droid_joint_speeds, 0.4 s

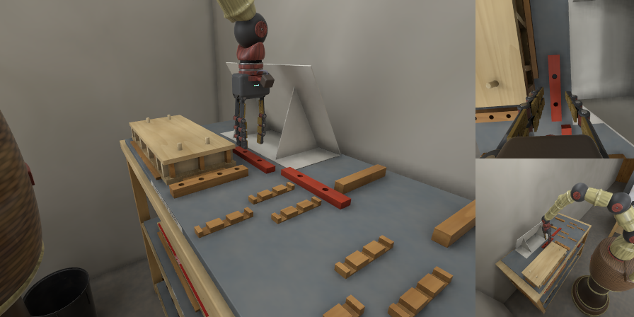R joints 8 46 30 67 1 37 -83, 700 -91 89, -1 1 -100, 96 -27 -1, 48. Torso joints 414. Base. Camera 184 -571 321, 64 67 -38, 71 -70 -3

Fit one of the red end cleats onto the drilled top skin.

[-0.01, 0.05, 0.00, -0.03, -0.02, 0.00, 0.02, 0.63, 0.000, 0.000, 0.000, 0.000]
